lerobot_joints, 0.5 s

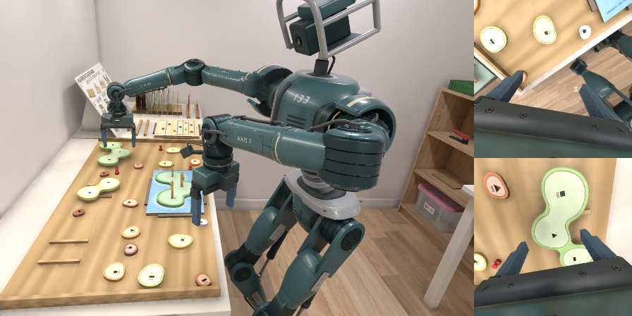R joints 97 50 -119 53 -71 74 -81, 552 -482 60, 0 0 -100, 98 -18 0, 95. L joints 106 43 -106 119 97 -80 10, 382 149 133, 0 1 -100, -90 -43 0, 104. Torso joints 396. Base. Camera 618 745 574, -39 -82 -42, -92 39 9
{"right_j1.pos": 96.6, "right_j2.pos": 50.1, "right_j3.pos": -119.3, "right_j4.pos": 52.5, "right_j5.pos": -71.4, "right_j6.pos": 73.6, "right_j7.pos": -81.0, "right_grip.pos": 86, "left_j1.pos": 105.8, "left_j2.pos": 43.0, "left_j3.pos": -106.2, "left_j4.pos": 119.5, "left_j5.pos": 97.3, "left_j6.pos": -80.1, "left_j7.pos": 9.6, "left_grip.pos": 94, "t1.pos": 396.4, "forward.pos": 0.0, "left.pos": 0.0, "turn_left.pos": 0.0}

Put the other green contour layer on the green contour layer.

{"right_j1.pos": 94.6, "right_j2.pos": 50.6, "right_j3.pos": -119.3, "right_j4.pos": 53.5, "right_j5.pos": -71.7, "right_j6.pos": 71.2, "right_j7.pos": -80.0, "right_grip.pos": 86, "left_j1.pos": 105.8, "left_j2.pos": 43.0, "left_j3.pos": -106.2, "left_j4.pos": 119.5, "left_j5.pos": 97.3, "left_j6.pos": -80.1, "left_j7.pos": 9.6, "left_grip.pos": 94, "t1.pos": 396.4, "forward.pos": -0.1, "left.pos": 0.0, "turn_left.pos": 0.0}
